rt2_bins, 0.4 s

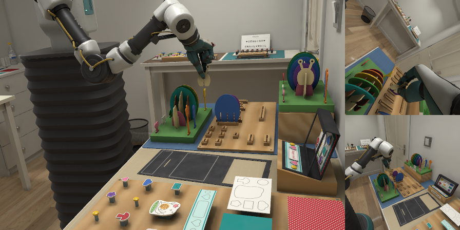R 519 -193 163, 26 2 -96, 13 99 6, 0, tips 15 40 124, 24 53 125, 7 53 125, -10 43 56, -22 42 51. Base. Camera 605 -1265 383, -18 93 -31, 98 16 -9

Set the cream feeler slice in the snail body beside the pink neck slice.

0 88 69 143 129 128 128 255 128 128 128 128 128 128 128 128 128 128 128 128 128 128 128 128 128 128
